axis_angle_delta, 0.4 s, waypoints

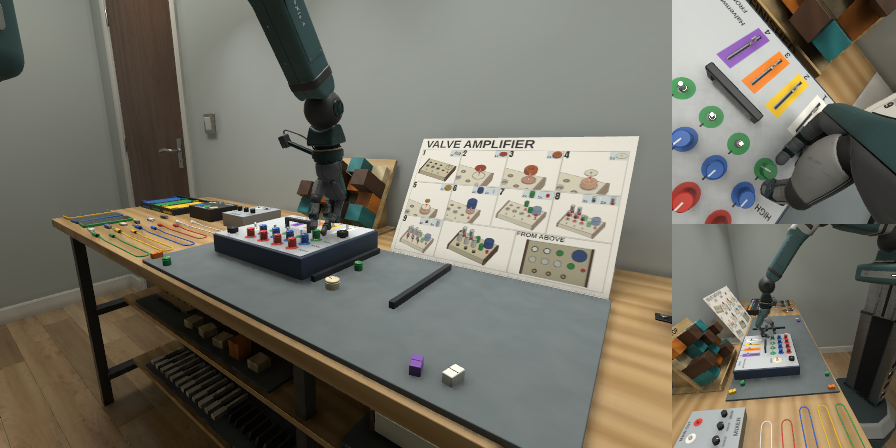R 592 -199 87, -45 18 -87, 81 -33 -49, 11, tips 15 28 125, 15 66 126, 7 44 74. Base. Camera -104 -406 266, 94 23 -23, 24 -97 -1

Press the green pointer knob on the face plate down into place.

position: -0.3 0.4 0.0; gripper: 1.2; thumb: 0.0 0.0 0.0; index: 0.0 0.0 0.0; middle: 0.0 0.0 0.0
base: 0.0 0.0 0.0
